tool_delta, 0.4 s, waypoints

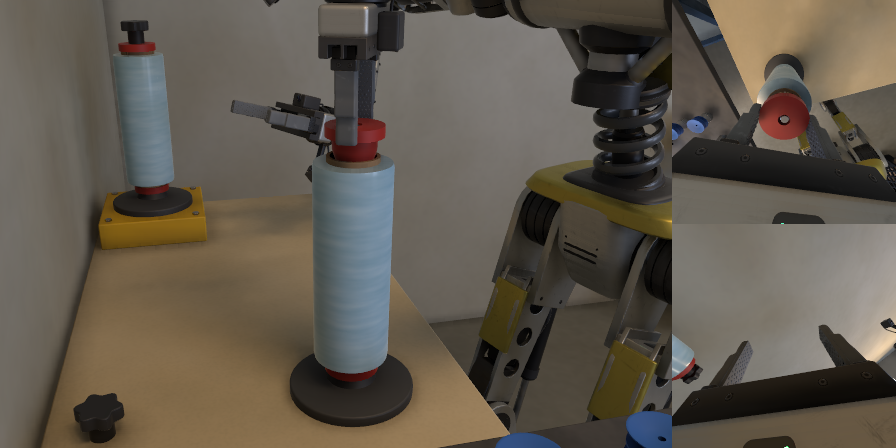R -127 204 1011, -74 -29 -60, 63 0 -77, 93. L 21 146 656, 0 100 0, 27 0 96, 62. Base. Camera 470, 0 36 93, 100 0 0

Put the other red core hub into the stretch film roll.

R500500500499499500500 L500500521500501500486 B500500500
